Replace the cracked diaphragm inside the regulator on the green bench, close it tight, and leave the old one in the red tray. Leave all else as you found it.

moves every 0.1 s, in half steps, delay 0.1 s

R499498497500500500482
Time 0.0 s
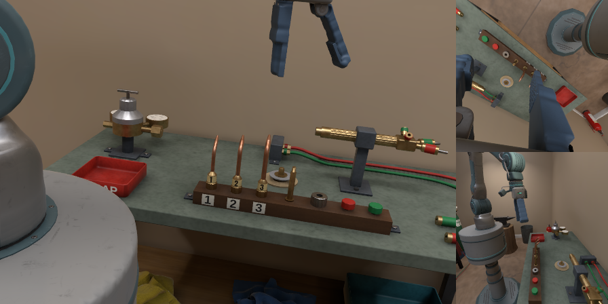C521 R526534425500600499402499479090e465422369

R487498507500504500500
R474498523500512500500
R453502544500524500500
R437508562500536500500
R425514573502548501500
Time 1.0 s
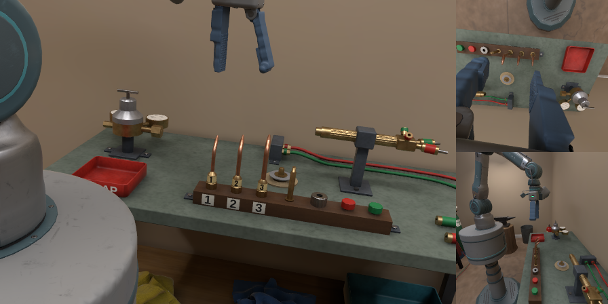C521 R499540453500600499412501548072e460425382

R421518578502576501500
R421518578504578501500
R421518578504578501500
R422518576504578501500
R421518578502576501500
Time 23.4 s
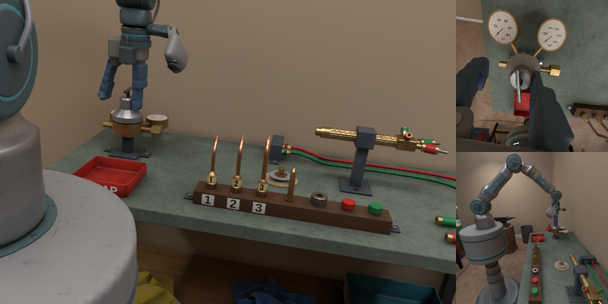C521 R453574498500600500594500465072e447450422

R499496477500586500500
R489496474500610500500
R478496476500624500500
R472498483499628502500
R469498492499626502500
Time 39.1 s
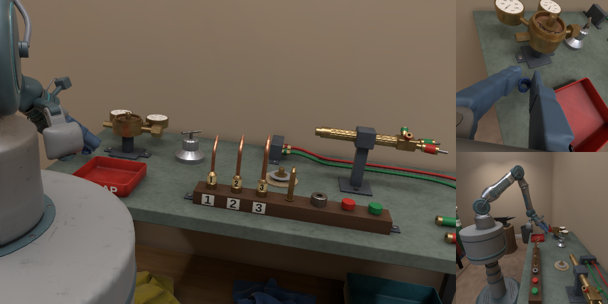C521 R433595484551567554573500432020e411459423

R501512498
R501502498
hold
hold
R501500498500500500525
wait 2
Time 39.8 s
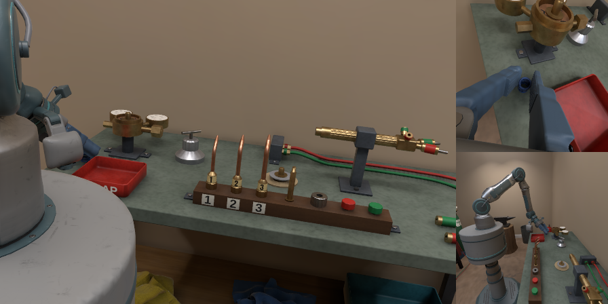C521 R433598484550568554573500432022e410462426

hold
R503496499
hold
R503488497
R506474494
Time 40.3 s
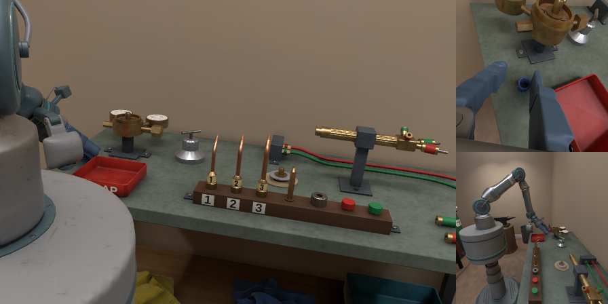C521 R433598484550568554573500432045e410462426

R510452495
R513432500
R523418513503500499500
R542414526503500497500
R560420537506502495500
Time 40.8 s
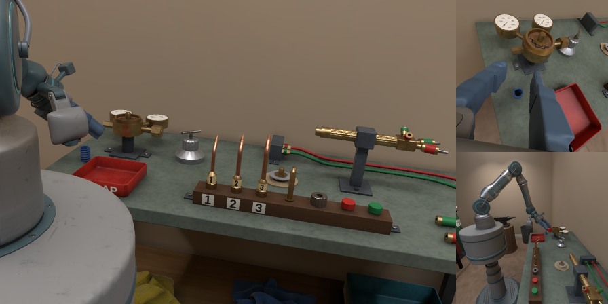C521 R438582486551567555574500432045e417450418

R570428543506502495500
R565444539506500495500
R553458531
R531474520503500497500
R514486509
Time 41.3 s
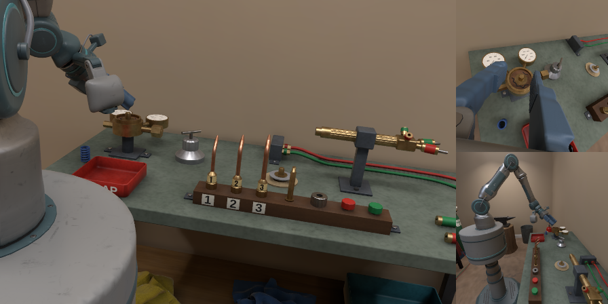C521 R452569495552564557573500432045e427444414

hold
hold
R502506513500500500473
R508514530
R507528531
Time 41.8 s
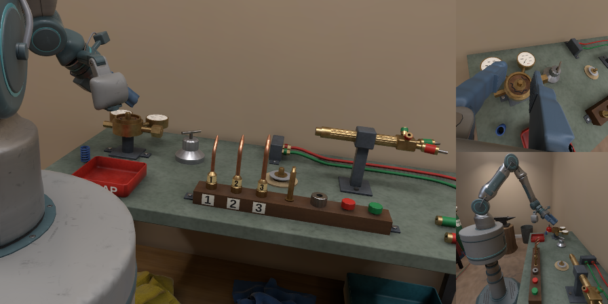C521 R453571498553563557573500432044e427446417

R505536518
R500534506
R499524502
R497510501
hold
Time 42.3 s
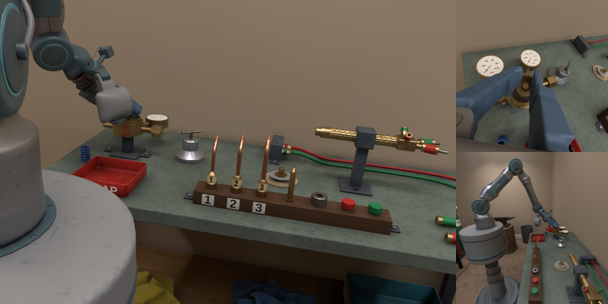C521 R453578501553563557573500432018e427451422

hold
hold
R501498498500500500489
hold
hold
hold
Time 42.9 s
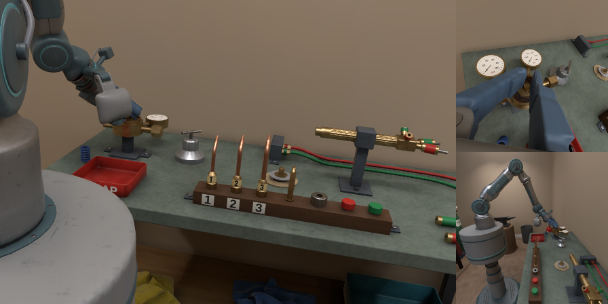C521 R453578502553563557573500432011e427452422

hold
R501498496
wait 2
R501482496
R500466492
R501462477
R500474458
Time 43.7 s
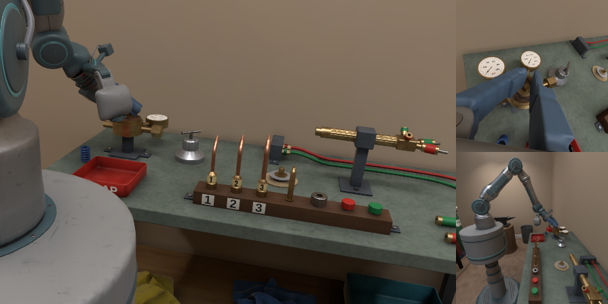C521 R453574501553563557573500432011e427448419

R500498431
R501518408
R500536393
R500544391
R502550394
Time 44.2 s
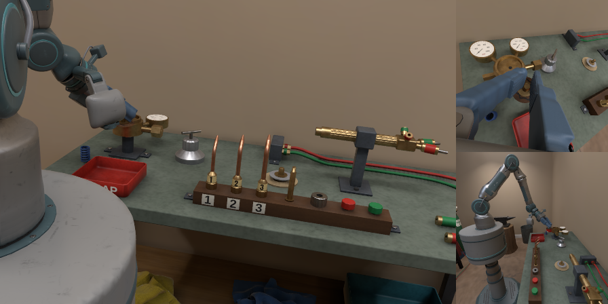C521 R453577481553563557573500432011e425446416

R502552400
R502544419
R501532442
R501516469
R500504485
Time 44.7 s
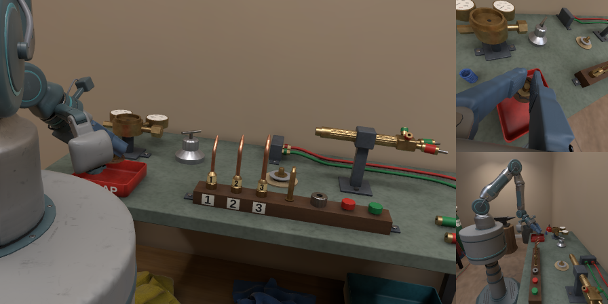C521 R454588461553563557573500432011e420452421

hold
hold
hold
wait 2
R502498501
hold
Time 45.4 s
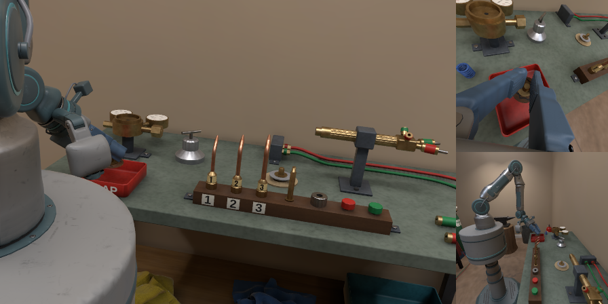C521 R454588460553563557573500432011e420452421

hold
hold
R501512498
R501526498
R501538498
R499540497
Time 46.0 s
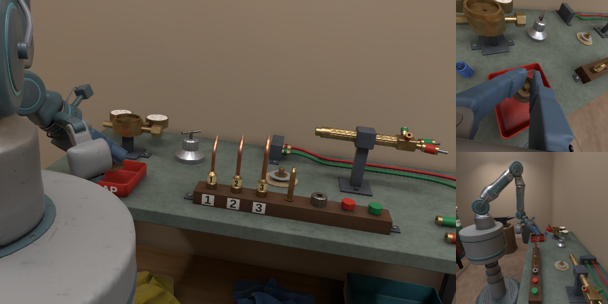C521 R454592460553563557573500432011e419457425

R501532498
R501522498
hold
hold
hold
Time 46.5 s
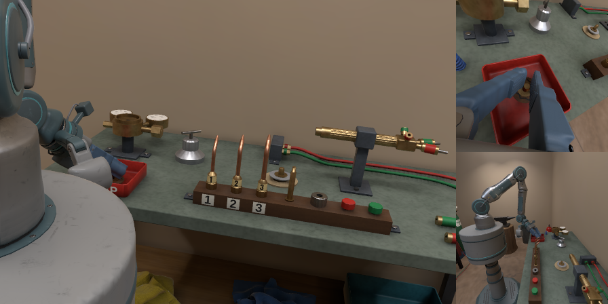C521 R454598460553563557573500432011e418462429

R501500498500500500525
hold
hold
hold
hold
hold
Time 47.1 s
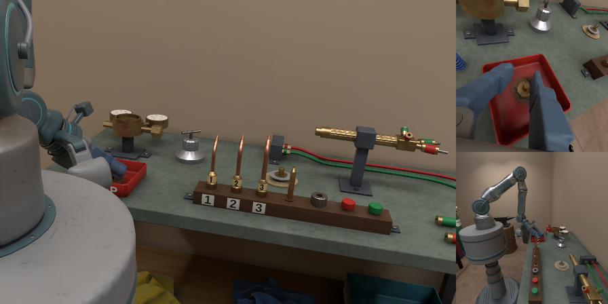C521 R454598460553563557573500432036e418463429

R503488497
R506472494
R510456495499502502500
R516452497499506504500
R539456504498514506500
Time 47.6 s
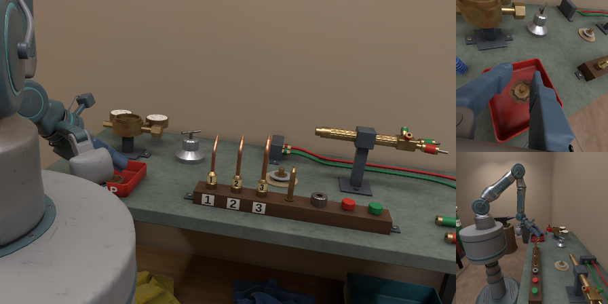C521 R455591460553564556572500431036e421455424

R572466510495524511500
R599476518493534515500
R612484518493544517500
R612490516491552514500
R610492515492556512500
